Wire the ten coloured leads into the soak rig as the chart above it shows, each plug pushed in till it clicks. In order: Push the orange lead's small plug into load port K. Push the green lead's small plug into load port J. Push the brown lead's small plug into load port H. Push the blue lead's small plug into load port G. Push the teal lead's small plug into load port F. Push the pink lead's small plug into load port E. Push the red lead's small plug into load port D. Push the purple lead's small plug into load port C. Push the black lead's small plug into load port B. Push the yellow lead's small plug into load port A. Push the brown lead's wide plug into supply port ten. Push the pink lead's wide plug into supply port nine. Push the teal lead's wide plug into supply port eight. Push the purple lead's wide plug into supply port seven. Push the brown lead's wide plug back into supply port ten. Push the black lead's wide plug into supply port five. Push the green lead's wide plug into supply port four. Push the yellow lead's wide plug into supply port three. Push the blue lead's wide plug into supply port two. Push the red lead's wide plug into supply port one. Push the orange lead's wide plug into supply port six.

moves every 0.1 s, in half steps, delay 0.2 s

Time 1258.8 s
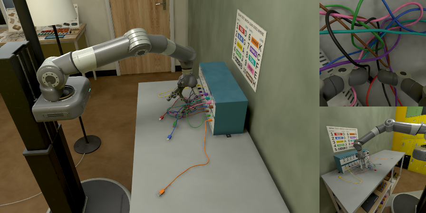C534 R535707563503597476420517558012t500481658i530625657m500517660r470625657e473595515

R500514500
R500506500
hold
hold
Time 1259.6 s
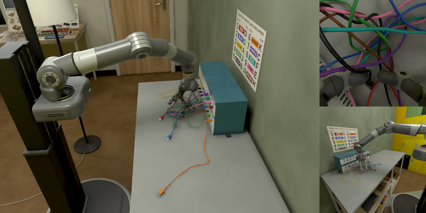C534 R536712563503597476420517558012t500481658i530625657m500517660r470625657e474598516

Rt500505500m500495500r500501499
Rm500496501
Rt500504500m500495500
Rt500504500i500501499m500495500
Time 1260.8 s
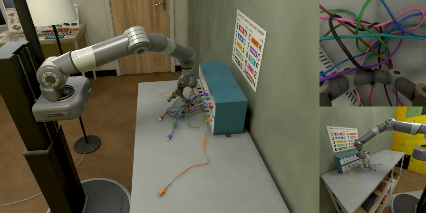C534 R534704562504597476420517558000t500488659i530620661m500508661r470622659e473592513

Ri500495504r500492506
Ri500495503r500492506
Ri500494504r500492505
Rr500492505
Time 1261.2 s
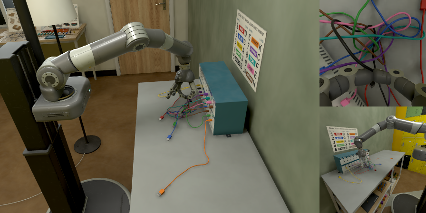C534 R531698563504597476420517558000t500489658i530611668m500507661r470613667e471587512

Ri500495503r500494504
Rr500493504
R498488500502500502500r500496502
R492466500507504503500i500498501r500498501
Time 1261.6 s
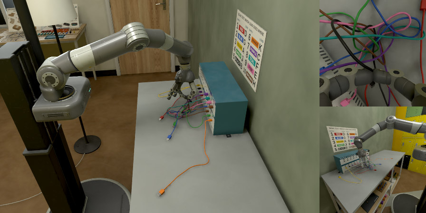C534 R531699563503597476420517558000t500489658i530605672m500507661r470604672e471587512

R487446495509512504500i500498501r500498501
R481438488514522507500i500498501
R480442482516528509500i500498501
R482454473516532507500i500498501
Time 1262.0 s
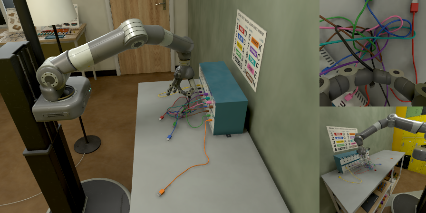C534 R529690563500598481424512564000t500489658i530602673m500507661r470600674e470583509

R483468469515534505500i500498501r500499500e490478433
R485478466513536503500i500498501e490482433
R488484464511536502500r500498500
R489488468511536502500i500498501r500497501
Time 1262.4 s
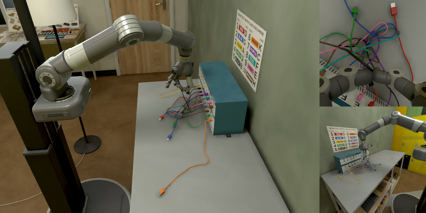C534 R525681557493600494442501581000t500489658i530600674m500507661r470598675e467575496

R489492468511536502500r500497501
R491494467510536500500
R493494469508536498500
R491496469506536499500i500499500
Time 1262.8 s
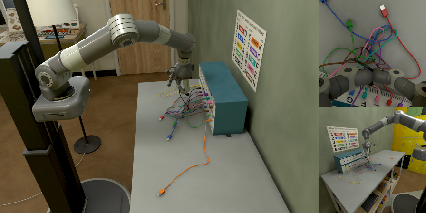C534 R522679550493600504467494594000t500489658i530598675m500507661r470595676e464571483

R491498469506536501500
R493498469508536500500i500499500e481490459
R494500471508536498500i500498501e479490461
R494502471505536497500i500497501e479486468
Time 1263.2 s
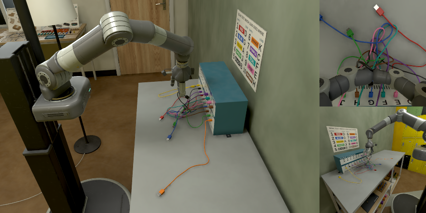C534 R521678543496599511494489599000t500489658i530597675m500507661r470595676e460567475

R494502471503536497500
R496502470503536497500i500499500
R495504468503536497500
R495506468503536497500
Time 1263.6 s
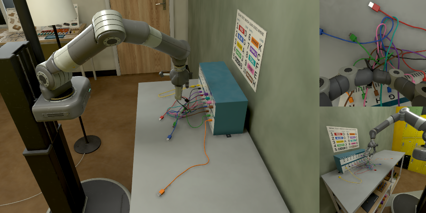C534 R519678537502599515522485596000t500489658i530594677m500507661r470595676e455564467

R495508468503536495500
R495508468501536496500
R495508466501536496500
R497510468501536496500
